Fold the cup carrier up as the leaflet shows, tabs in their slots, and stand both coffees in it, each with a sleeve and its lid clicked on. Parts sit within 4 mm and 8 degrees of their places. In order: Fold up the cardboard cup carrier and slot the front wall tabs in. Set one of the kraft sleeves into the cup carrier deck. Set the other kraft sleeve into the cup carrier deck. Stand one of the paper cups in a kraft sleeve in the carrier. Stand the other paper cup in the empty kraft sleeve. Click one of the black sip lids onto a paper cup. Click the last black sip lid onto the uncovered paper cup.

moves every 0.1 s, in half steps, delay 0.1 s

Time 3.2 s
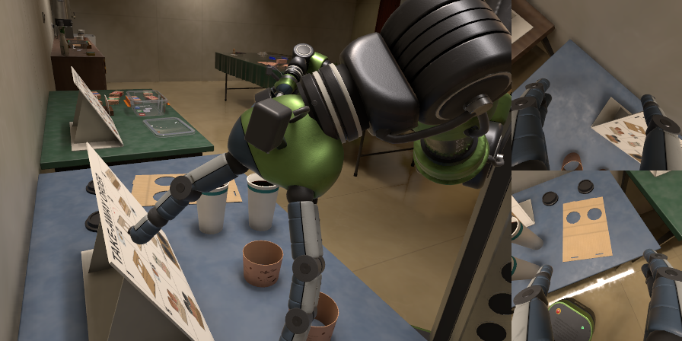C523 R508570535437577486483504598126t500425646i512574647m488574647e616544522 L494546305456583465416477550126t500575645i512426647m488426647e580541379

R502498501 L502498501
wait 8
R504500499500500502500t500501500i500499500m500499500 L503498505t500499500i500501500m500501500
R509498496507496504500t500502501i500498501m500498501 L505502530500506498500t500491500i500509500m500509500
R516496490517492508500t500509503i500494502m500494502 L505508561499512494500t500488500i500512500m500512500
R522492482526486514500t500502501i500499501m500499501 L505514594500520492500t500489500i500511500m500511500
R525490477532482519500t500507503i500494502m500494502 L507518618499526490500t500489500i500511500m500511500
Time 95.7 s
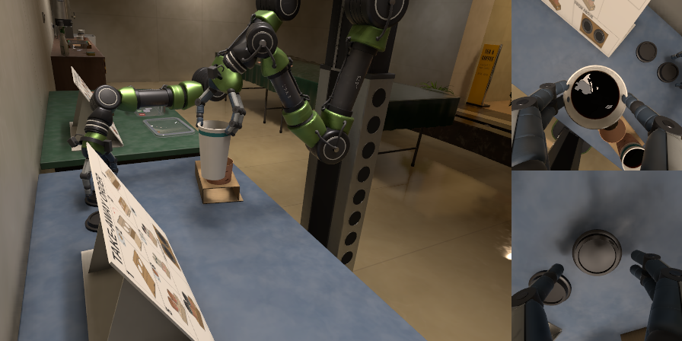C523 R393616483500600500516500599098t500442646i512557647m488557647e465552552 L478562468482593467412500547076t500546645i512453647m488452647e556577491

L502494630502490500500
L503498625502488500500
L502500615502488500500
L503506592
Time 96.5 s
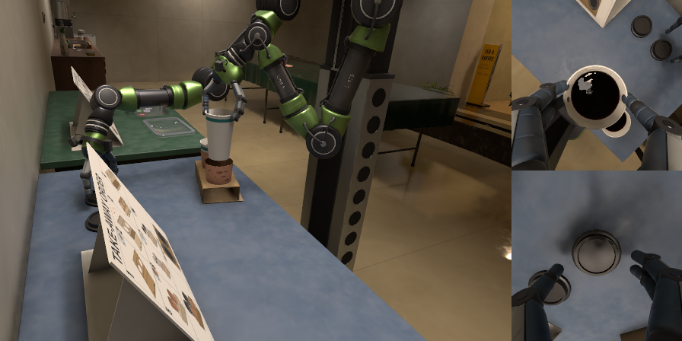C523 R393616483500600500516500599098t500442646i512557647m488557647e465552552 L477563500486593466408500539076t500546645i512453647m488452647e556578501

L503498503
hold
hold
hold
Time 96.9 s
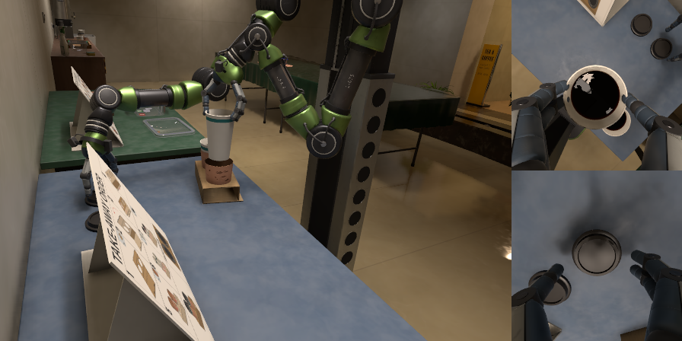C523 R393616483500600500516500599098t500442646i512557647m488557647e465552552 L478563501486593466408500539076t500546645i512453647m488452647e556578501

hold
R502518501 L502518500
R502538501t500503500i500496500m500496500 L502540500499500502500
R502546501t500511500i500488500m500488500 L502566500
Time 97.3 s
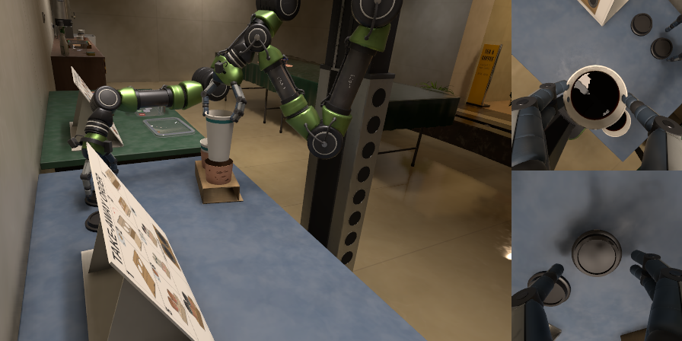C523 R393617483500600500516500599098t500442646i512557647m488557647e465552552 L477565501486593466408500539076t500546645i512453647m488452647e557578501

R504540501t500511500i500488500m500488500 L502578501
R504526501t500511500i500488500m500488500 L502582501500500500500
Rt500511500i500488500m500488500 L502580501
Rt500500499i500499500m500499500 L502574501
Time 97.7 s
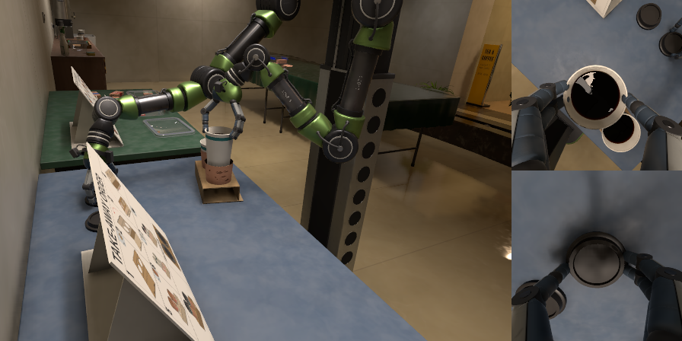C523 R394624483500600500516500599075t500453646i512545646m488545646e464551551 L477579501485593465408500539076t500546645i512453647m488453647e567579498

Rt500505500i500495500m500495500 L502570501
Rt500512499i500491500m500491500 L502558500
Rt500517498i500488499m500488499 L500546500
L500534500
